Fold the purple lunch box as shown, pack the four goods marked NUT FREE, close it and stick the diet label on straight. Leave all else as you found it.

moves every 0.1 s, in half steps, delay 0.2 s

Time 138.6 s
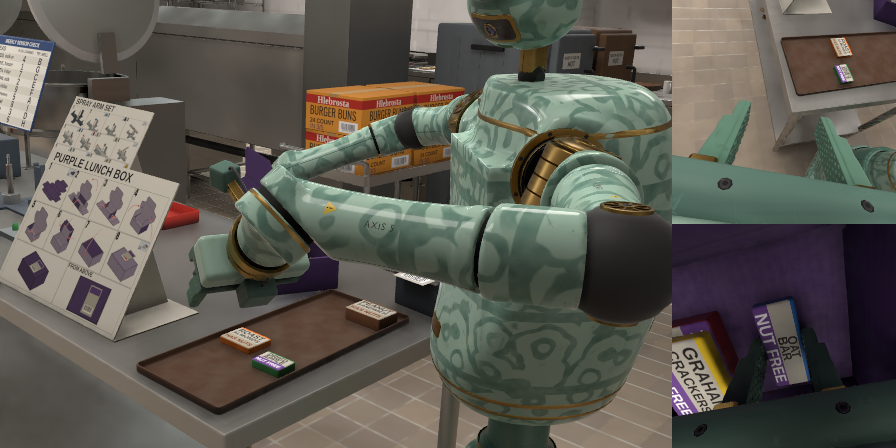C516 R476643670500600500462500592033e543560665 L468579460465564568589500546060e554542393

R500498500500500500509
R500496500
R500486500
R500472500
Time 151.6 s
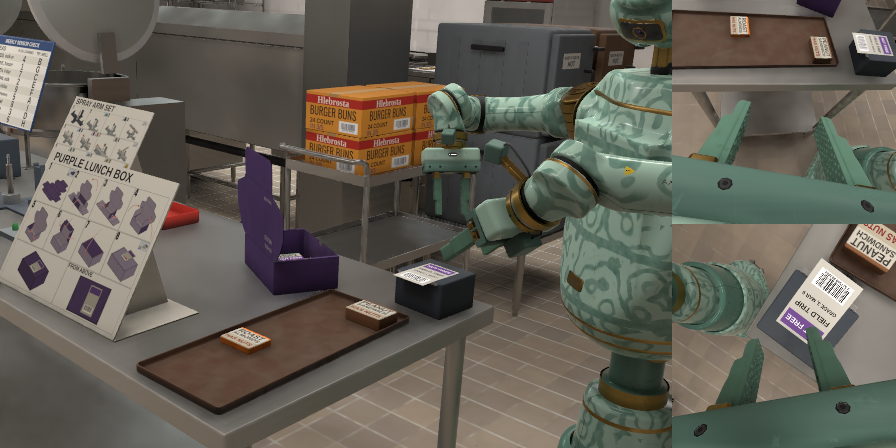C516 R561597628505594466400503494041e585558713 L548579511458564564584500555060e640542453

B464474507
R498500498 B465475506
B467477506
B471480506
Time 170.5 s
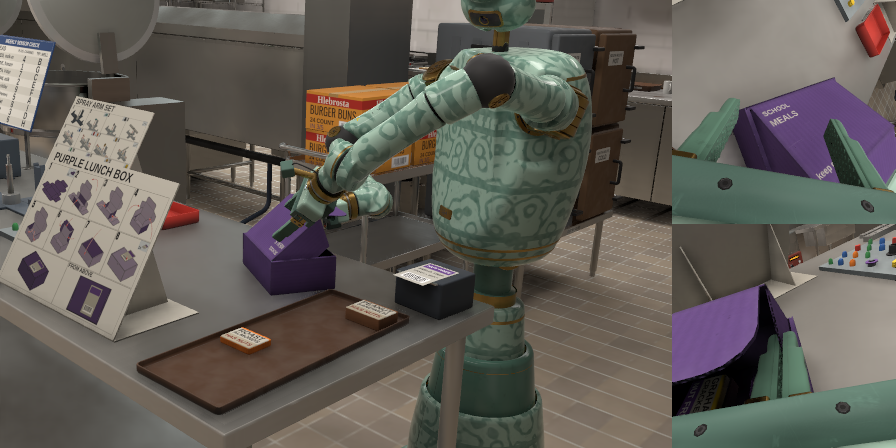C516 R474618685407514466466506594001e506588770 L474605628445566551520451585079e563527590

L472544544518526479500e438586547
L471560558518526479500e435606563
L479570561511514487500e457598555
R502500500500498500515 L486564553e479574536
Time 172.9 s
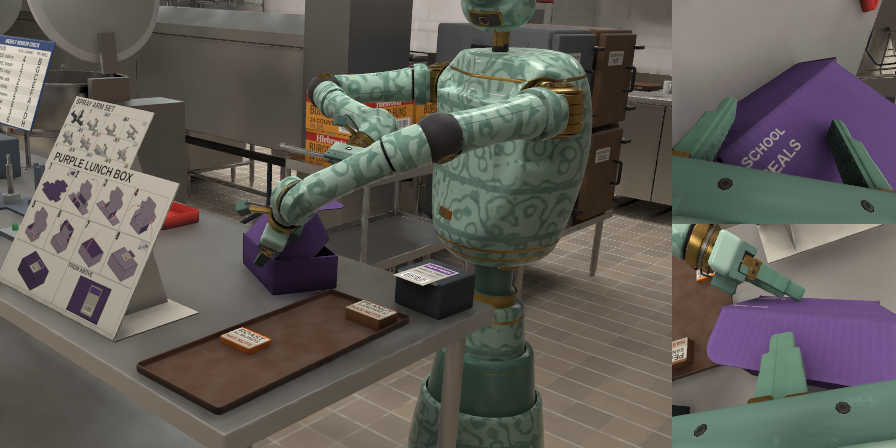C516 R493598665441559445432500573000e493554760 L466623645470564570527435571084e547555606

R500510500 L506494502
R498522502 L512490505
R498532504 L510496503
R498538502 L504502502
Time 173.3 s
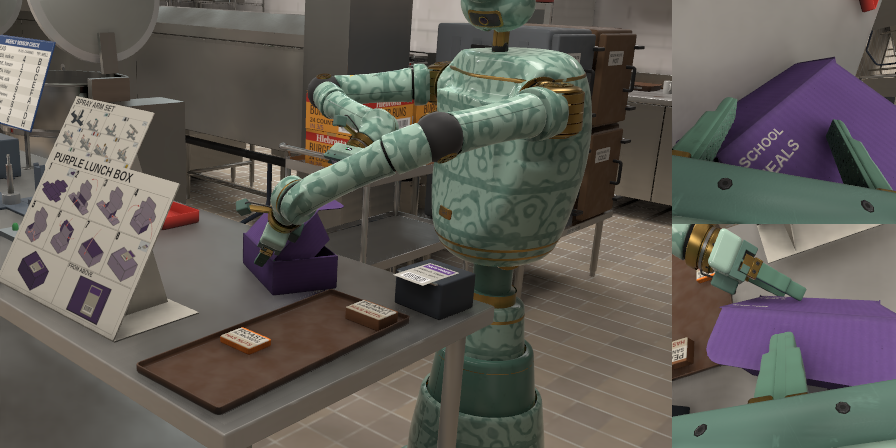C516 R493599666441559445432500573000e493555760 L466622645470564570527435571084e547554605

R496544500e504522498 L502508502
R496546498 L502510500
R498538498 L502510500
R498532500 L500510500
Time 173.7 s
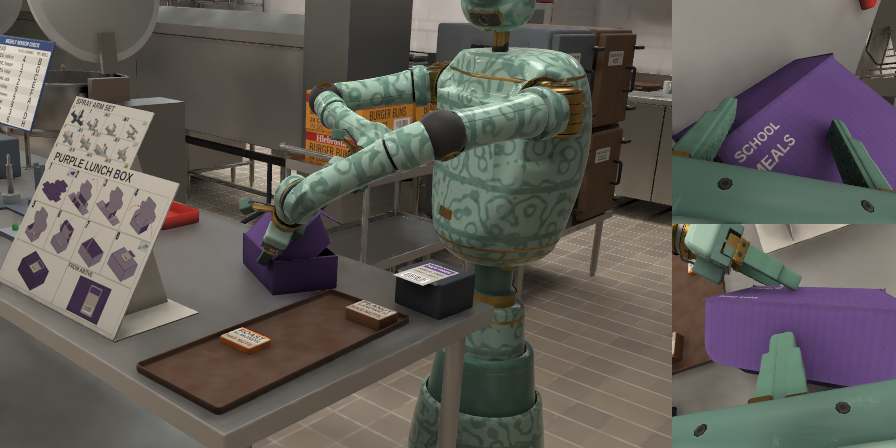C516 R492607666441559445432500573000e494560760 L467623646470564570527435571084e548554604

R498528500 L500510500
R500526500 L500510502
R502526502 L502512502
R504524502 L502512502
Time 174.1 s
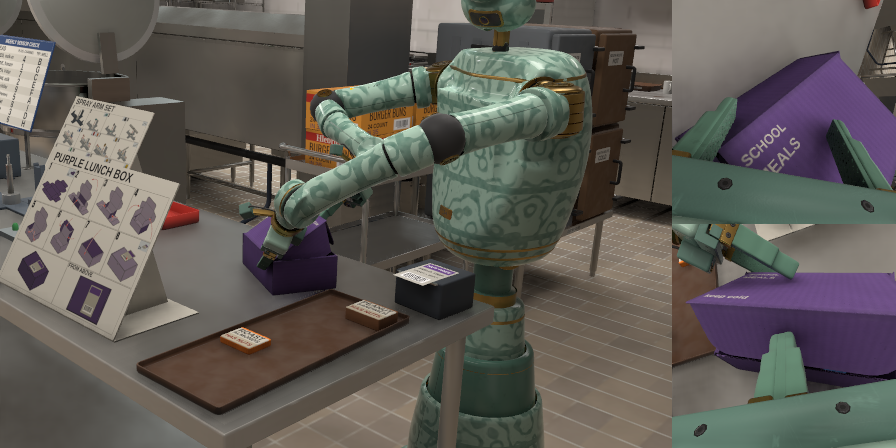C516 R492615665441559444432500573000e495565760 L467625645470564570527435571084e547555605

R504524502e502508496 L502512502
R504520502 L502510502
R504512502 L504512502
R504504502 L504514502
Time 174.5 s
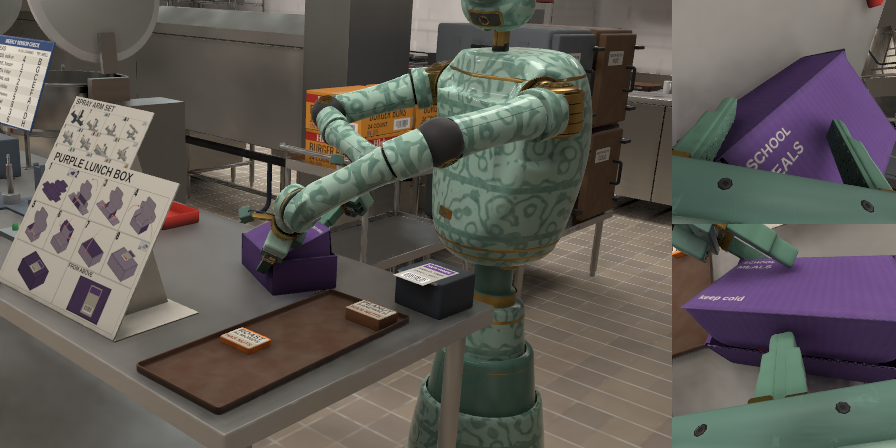C516 R493620666441559445432500573000e496568760 L467627645470564570527435571084e547557606

R516496505
R525490510 L502508500
R519492508 L500508500
L500512500
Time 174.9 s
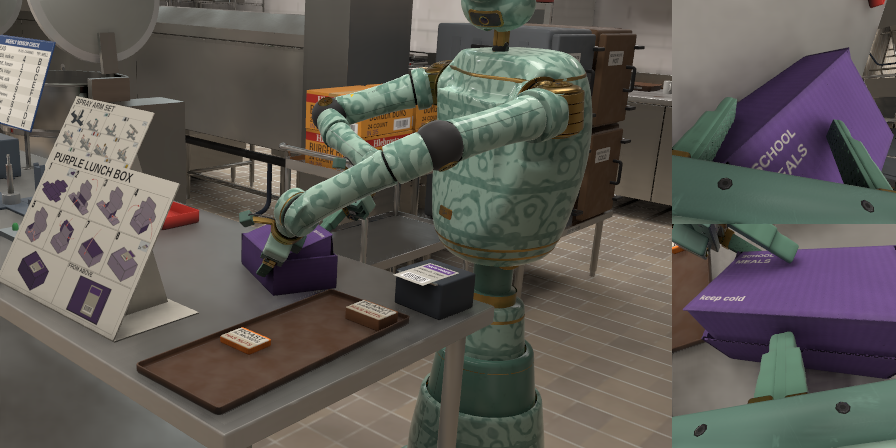C516 R495622667441559445432500573000e496569760 L467629646470564571527435571084e547559606

R500500500 L498514498
L496514498
L496512500
L498510498
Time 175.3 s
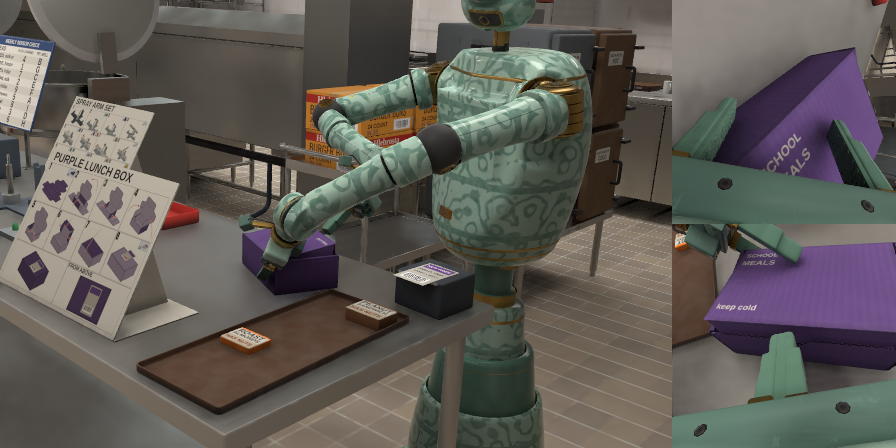C516 R497621668441559445432500573000e496570760 L467631645470564571527435571084e547561608

L498510498
L498508498
hold
hold
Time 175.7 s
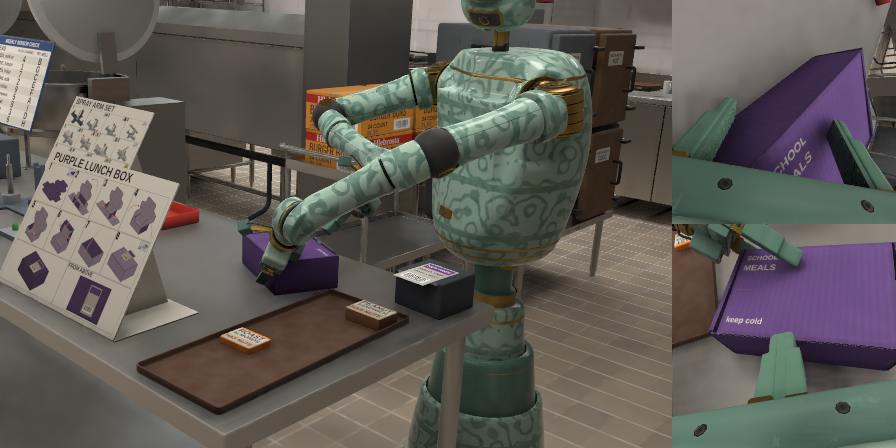C516 R497621668441559445432500573000e496570760 L467633645470564571527434570085e546563610

L498498498
L496488498
L494472498
L496462498
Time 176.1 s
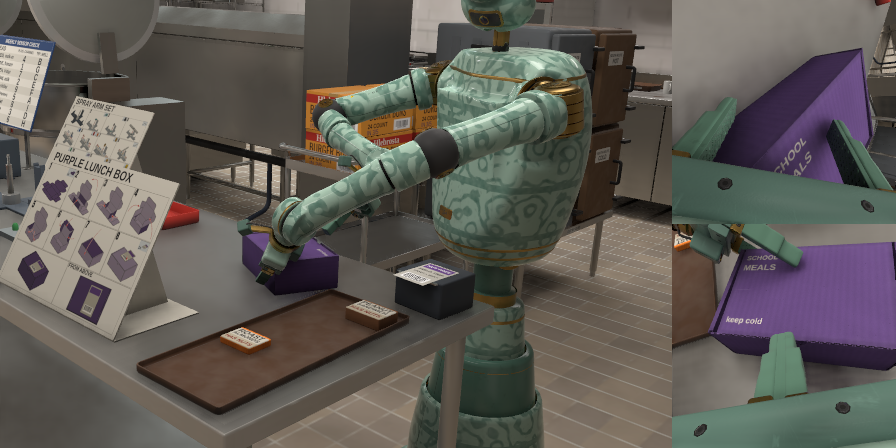C516 R497621668441559445432500573000e496570760 L466633645470564571527434571084e546563610

L498474498
L500490498
L500498500
hold
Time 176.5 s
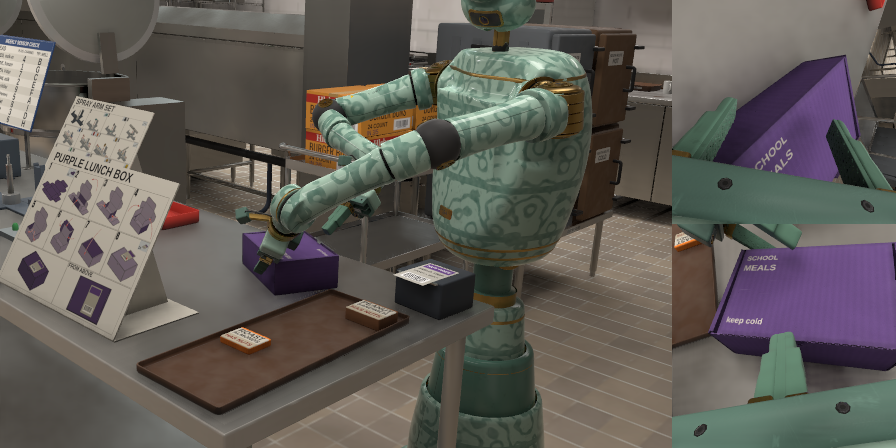C516 R497621668441559445432500573000e496570760 L465627645470564570527435571084e546558608

L500494498
L501472486
R502496502 L504452474500502504497
R499480512 L520454474497518516500
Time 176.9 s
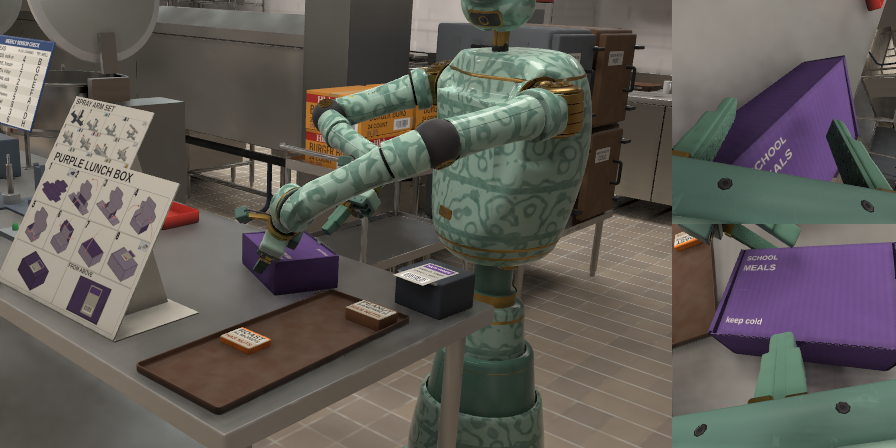C516 R497621668441559445432500573000e496570760 L465626644470564570527435571084e546558608

R496462522502496500500 L540462477493536532500
R488452525510484499500e483434535 L552466480493548542495
R478450524520470496500 L560464477492554548490
R459458513533454491500 L568464473492560555500
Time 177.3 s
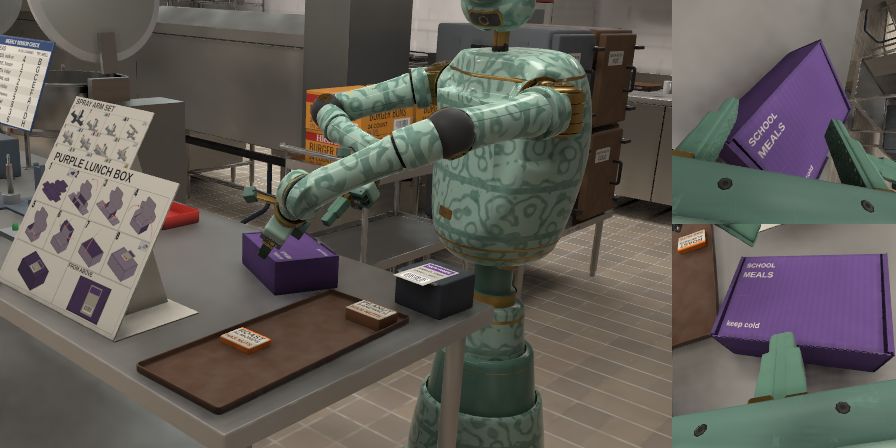C516 R496615671443560444430499571000e495567764 L471616638472562573550444566076e551552600

R444466501541444489500 L573462470493562560495
R442472493537444491500e505376490 L571470470496558556500
R445480490531450490500 L567476471498554554500
R441482487531454492500e505454458 L569480471500554554494
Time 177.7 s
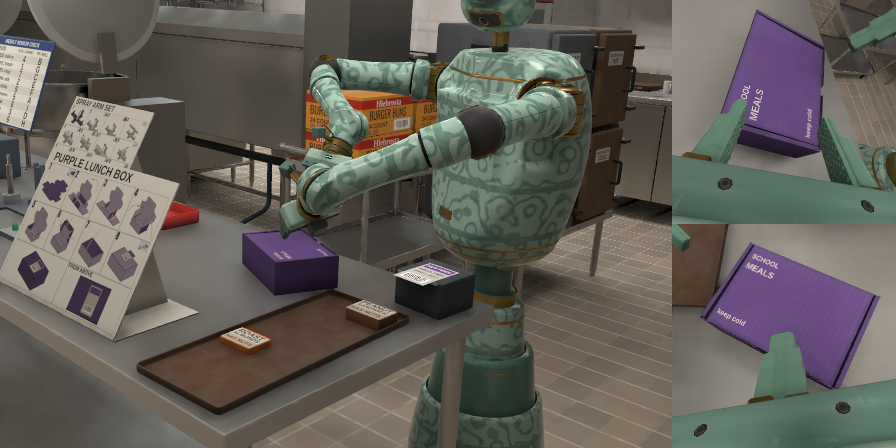C516 R486607673467577446409489540000e493543771 L486609632481557580590478537066e561549589

R439484487533452495500e498506456 L577486468501558560500
R443488489535450493500 L583490463503562568494
R451490490533452491500 L588500459506564571500
R459488489527458492500 L594508453510566575495
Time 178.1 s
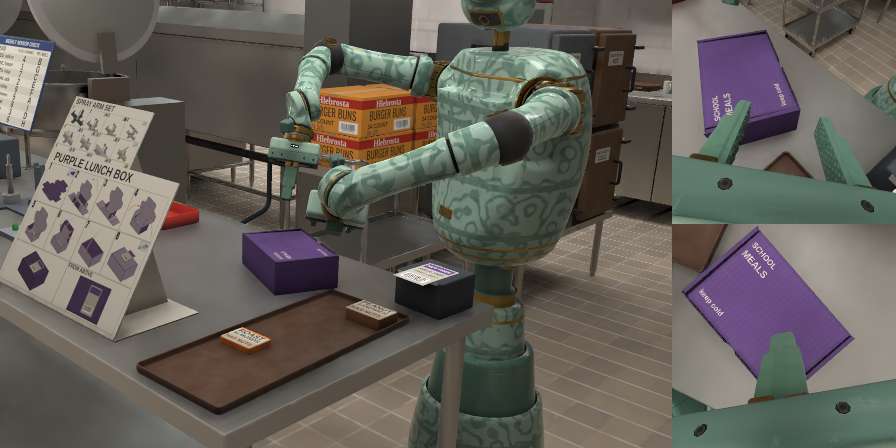C516 R473604671490590459401490502000e494532763 L501605625492552585597522496054e572550581

R478494494514476497500 L594516453514562575500e539516485
L592522455516560574494e531514488
L590530455516556572500
L584534455519552566496
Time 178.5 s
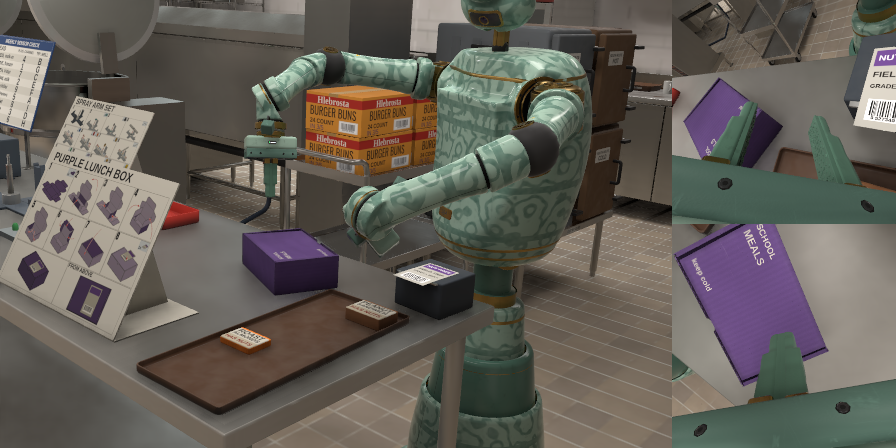C516 R466602669503596473403496476000e494537750 L521607615507544589558571460043e582553576

L578536454521548562500
L574536458522544556497
L563532463520536550500
L553526470517530541500
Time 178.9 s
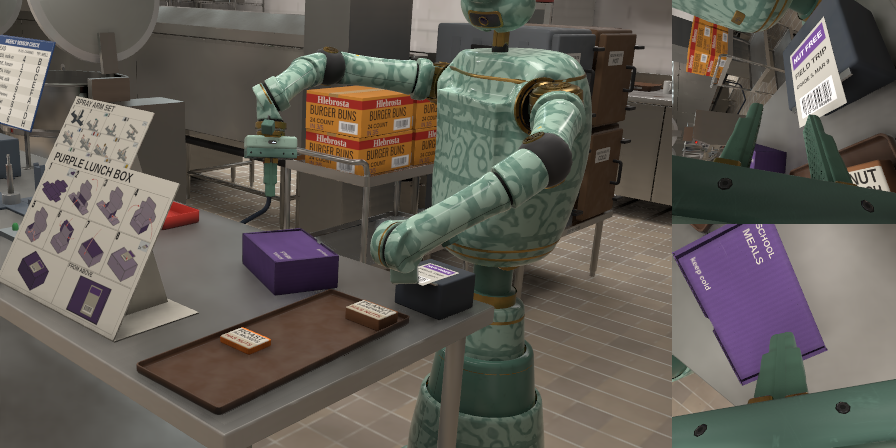C516 R466603669502596473403496477000e494537750 L539615605520538590500592461036e588557575

L529516484508518521500
L508506497
L502502500500502500500
hold
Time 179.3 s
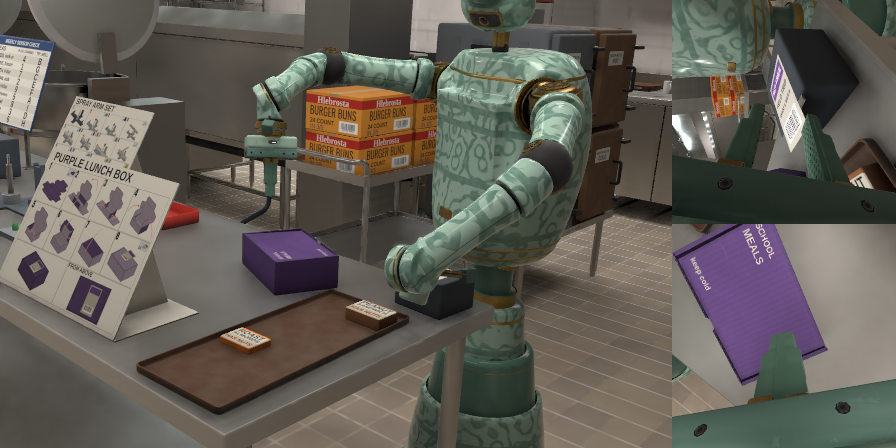C516 R466603669502596473403496477000e494537750 L548619599527535590472592473036e588560575

hold
L508520501
L510538503
L494532520
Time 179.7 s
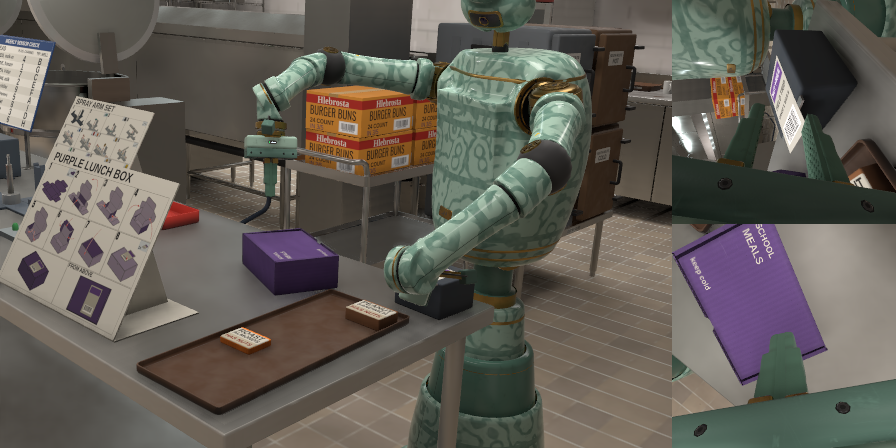C516 R466603669502596473403496477000e494537750 L548620599528535589472592473036e588561575

L479518538
L470508548
L470504546500498500492
L477502534
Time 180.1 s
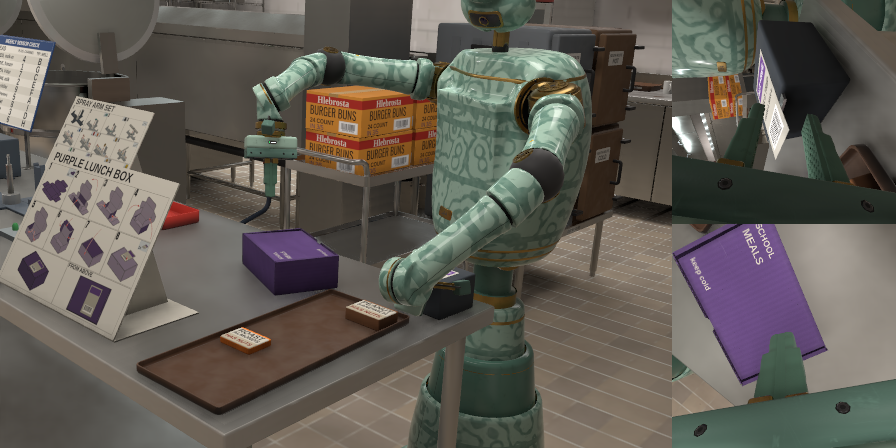C516 R466603669502596473403496477000e494537750 L546626605528535589472592473036e586565577

L488500519500500500486
L495496510
L500494504500500502486
L500494500
